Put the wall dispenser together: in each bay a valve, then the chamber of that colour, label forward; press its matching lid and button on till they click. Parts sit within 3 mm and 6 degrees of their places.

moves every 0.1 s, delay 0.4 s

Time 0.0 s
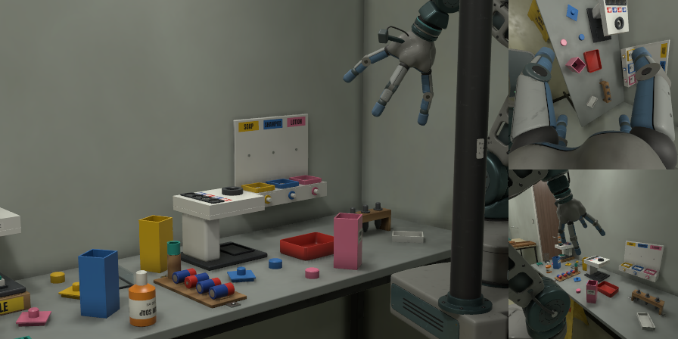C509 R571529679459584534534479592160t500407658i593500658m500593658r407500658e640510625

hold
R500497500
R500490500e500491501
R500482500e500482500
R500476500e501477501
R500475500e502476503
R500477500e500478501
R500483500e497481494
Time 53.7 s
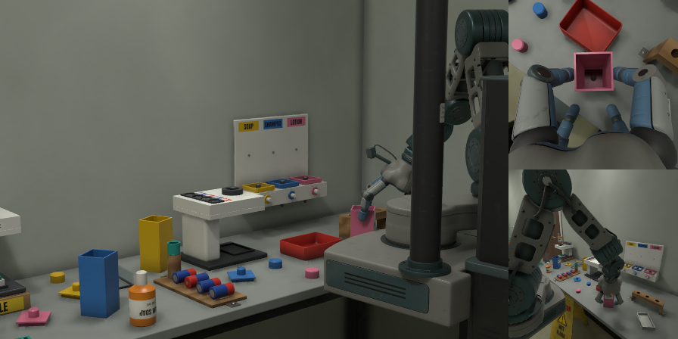C509 R573606712455588512579533552081t500450657i552500658m500550658r449500658e617495660

Ri475500494
Rm500491497r509500497
Rm500498500r502500500
hold
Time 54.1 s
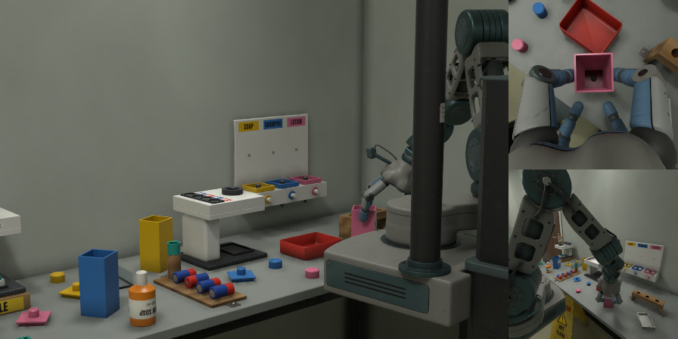C509 R573606712454588512579533552069t500452657i551500657m500540656r460500656e617495660

R500499501
R500497501
R498488502501501499500
R495475502
R491464506500503500500
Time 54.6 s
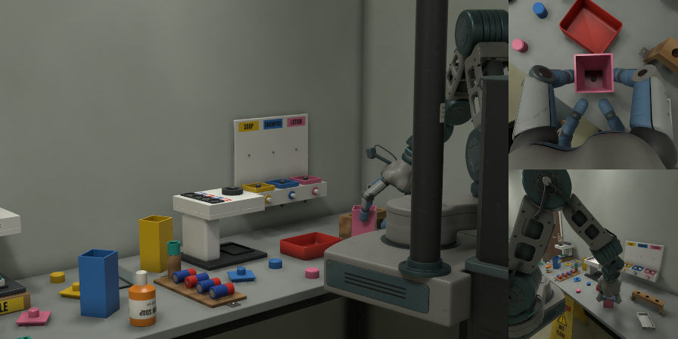C509 R573606712454588512579533552055t500453657i550500657m500527652r473500652e617495660

R488456514499506500500
R484455522499509499500
R482459530500511499500
R482464537500513499500
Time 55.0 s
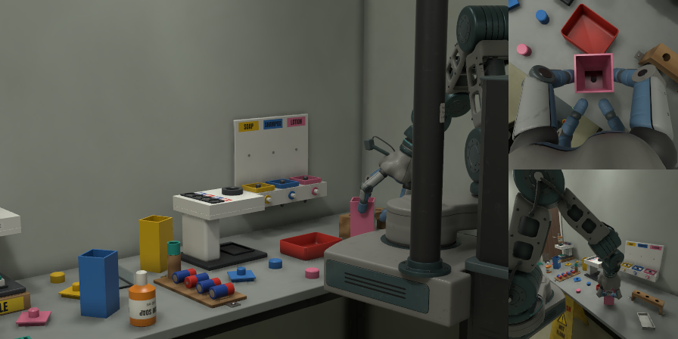C509 R572601713455589513579532552055t500453657i550500657m500527652r473500653e617493657

R482469542500513500500
R481474544500513500500
R481478545500513500500e487506527
R481480547501513500500e485507530
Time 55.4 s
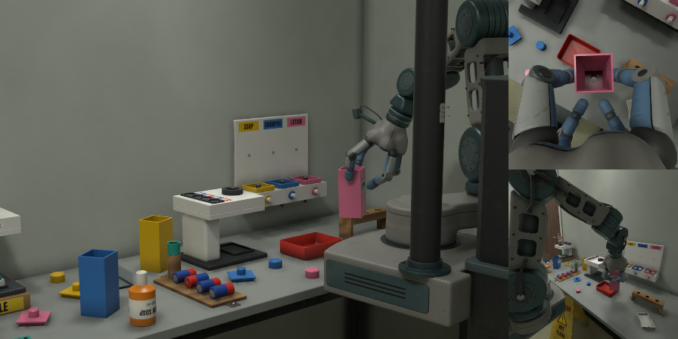C509 R565581723459589519586532539055t500453657i550500657m500527652r473500653e615490652

R482481548501513500500e484509531
R481483549502513500500e481508532
R482486550502513501500
R482488550502512501500
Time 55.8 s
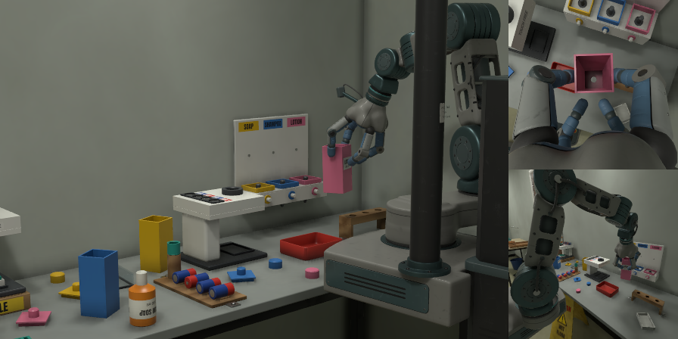C509 R557570742464590525592532521055t500453657i550500657m500527652r473500653e610492662

R483492551502511501500
R483498549502508501500
R484505545
R488510536501501500500
